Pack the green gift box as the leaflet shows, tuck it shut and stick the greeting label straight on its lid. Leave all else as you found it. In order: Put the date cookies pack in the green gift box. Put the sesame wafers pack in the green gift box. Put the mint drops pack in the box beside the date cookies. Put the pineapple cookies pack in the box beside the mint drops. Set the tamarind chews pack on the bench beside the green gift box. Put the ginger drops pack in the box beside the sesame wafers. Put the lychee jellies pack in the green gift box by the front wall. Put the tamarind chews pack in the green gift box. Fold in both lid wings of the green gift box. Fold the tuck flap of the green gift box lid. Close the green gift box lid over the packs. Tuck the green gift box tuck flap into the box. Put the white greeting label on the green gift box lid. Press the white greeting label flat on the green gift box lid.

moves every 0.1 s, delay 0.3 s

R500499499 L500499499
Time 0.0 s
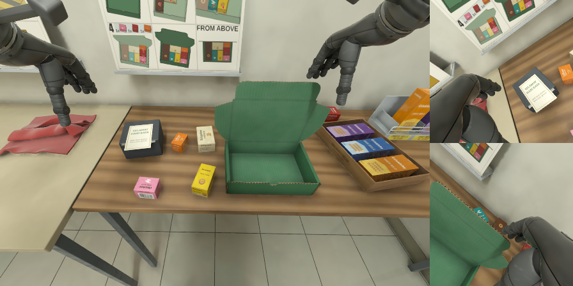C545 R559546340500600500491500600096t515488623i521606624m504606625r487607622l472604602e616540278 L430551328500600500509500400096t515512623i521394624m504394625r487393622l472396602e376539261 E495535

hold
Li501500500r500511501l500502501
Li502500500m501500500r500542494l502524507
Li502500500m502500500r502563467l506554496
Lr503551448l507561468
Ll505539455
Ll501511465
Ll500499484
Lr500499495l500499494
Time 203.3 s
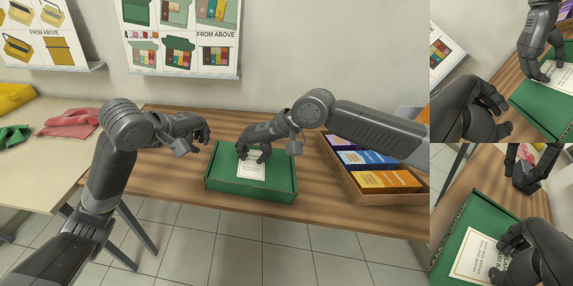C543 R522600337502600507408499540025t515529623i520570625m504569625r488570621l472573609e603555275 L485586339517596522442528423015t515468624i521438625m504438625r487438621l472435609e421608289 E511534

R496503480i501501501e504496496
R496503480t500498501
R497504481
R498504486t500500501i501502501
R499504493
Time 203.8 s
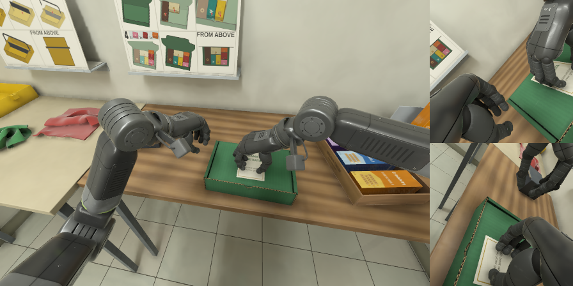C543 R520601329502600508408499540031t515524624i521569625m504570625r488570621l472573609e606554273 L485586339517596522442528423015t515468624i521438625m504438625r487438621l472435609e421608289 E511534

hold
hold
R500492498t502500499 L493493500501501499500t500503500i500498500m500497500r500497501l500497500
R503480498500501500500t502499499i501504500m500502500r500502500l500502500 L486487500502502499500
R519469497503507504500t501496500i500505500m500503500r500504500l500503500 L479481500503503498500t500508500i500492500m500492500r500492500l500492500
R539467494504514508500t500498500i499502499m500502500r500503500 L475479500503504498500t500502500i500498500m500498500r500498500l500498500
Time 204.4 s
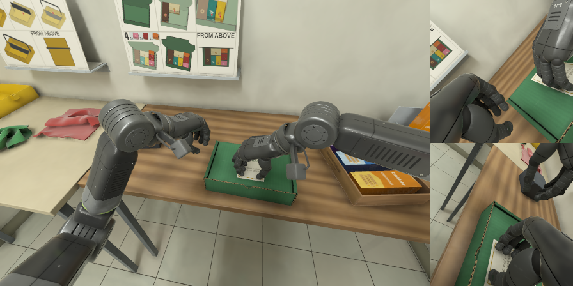C543 R520601326502600507408499540031t514523625i521569626m504570625r488570621l472573609e606554272 L485586339517596522442528423016t515468624i521438625m504438625r487438621l472435609e420608289 E511534

R552469492504518511500t499494500i499504499m500505500r500506500l500505500e541495452 L474478500503505497500t500506500i500494500m500494500r500494500l500494500
R554470492504519511500t499497500i500501500m500503500r500502500l500502500 L474477500503505497500t500502500i500498500m500498500r500498500l500498500
R554470492505519510500t500493500i500507500m500507500r500507500l500507500 L473478501503504497500t500507500i500493500m500493500r500493500l500493500
R553470492505519510500t500497500i500502500m500502500r500502500l500502500 L472478502504504497500t500511500i500489500m500489500r500489500l500489500
R552470492506519509500t500493500i500506500m500506500r500506500l500507500 L472478502504504497500t500512500i500488500m500488500r500488500l501491500e489493501
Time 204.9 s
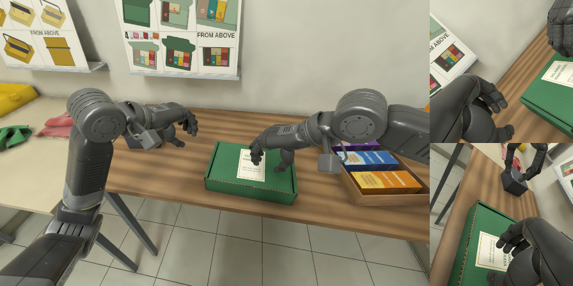C543 R534588324493599512418488555040t515519624i521575625m504575625r488576621l472577609e621550256 L475577340522594525438534429029t515475624i521431625m504431625r487430622l472428609e412605289 E511534

R552471492507519509500i500504500r500504500 L473478501503504497500l501494500
R551471492508519508500m500504500 L478482501502503498500l500496500
R551470492508519508500 L483485501502502498500
R543475492507515506500 L490492500l500499500
R533482494505512504500
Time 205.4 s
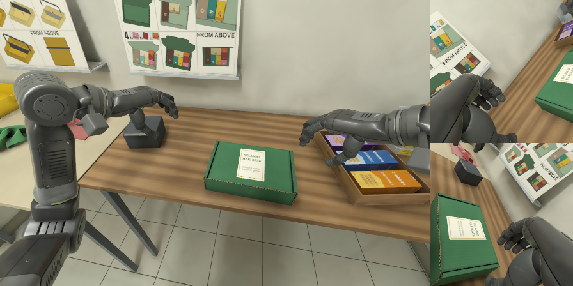C543 R560573321483595527443469576055t515511624i521582625m504582625r487582621l472585609e632551229 L462566341529591529436541435056t515488624i521418625m504418625r487417622l473416609e406600289 E511534

R518489497
R507495499501503501500
hold
L499499499
hold
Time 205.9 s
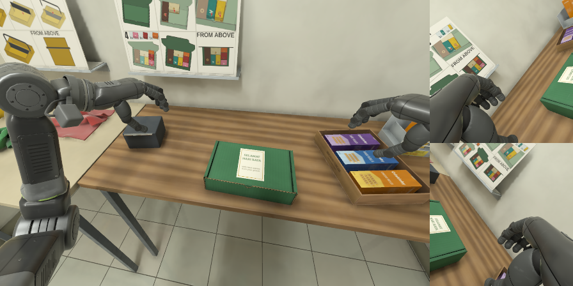C543 R576563319483591538462458583057t515511624i521583625m504583625r487583621l472586609e634552217 L458563341530591530435542436057t515489624i521417625m504417625r487417622l472415609e405600289 E511534

hold
hold
R499499499 L499499499
hold
hold
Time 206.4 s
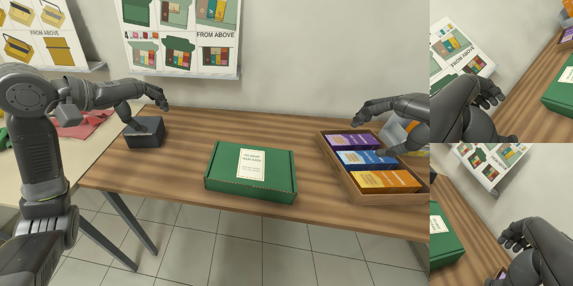C543 R576563319482591539463458583057t515511624i521583625m504583625r487583621l472586609e634552217 L458563341530591530435542436057t515489624i521417625m504417625r487417622l472415609e405600289 E511534

hold
hold
hold
hold
hold
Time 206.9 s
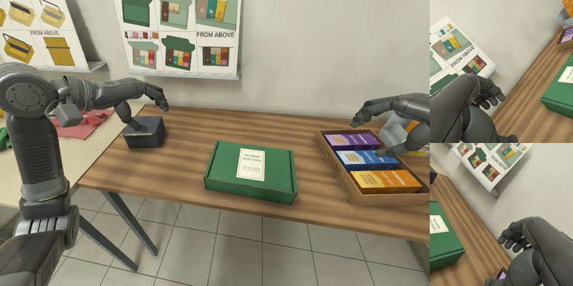C543 R576564319482591538463458583057t515511624i521583625m504583625r487583621l472586609e634552217 L458563341530591530435542436057t515489624i521417625m504417625r487417622l472415609e405600289 E511534

done
